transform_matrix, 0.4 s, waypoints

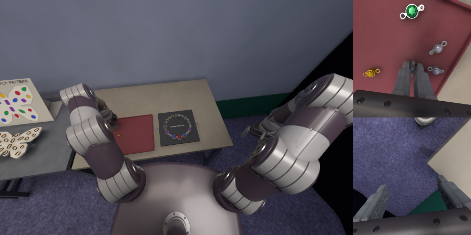R 326 -390 138, 0 0 -100, 43 91 0, 94. L 417 461 20, -1 -1 -100, 94 35 -1, 13. Base. Camera 13 5 790, 55 4 -83, 7 -100 0
right matrix: -0.905 0.425 -0.002 0.326 0.425 0.905 0.004 -0.390 0.004 0.003 -1.000 0.138; gripper: 0.094
left matrix: -0.346 0.938 -0.007 0.417 0.938 0.346 -0.005 0.461 -0.002 -0.009 -1.000 0.020; gripper: 0.013
base: 0.000 0.000 0.000

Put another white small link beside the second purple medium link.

right matrix: -0.907 0.420 -0.003 0.326 0.420 0.907 0.007 -0.390 0.005 0.006 -1.000 0.138
left matrix: -0.334 0.943 -0.004 0.417 0.943 0.334 -0.004 0.461 -0.002 -0.005 -1.000 0.028; gripper: 0.011
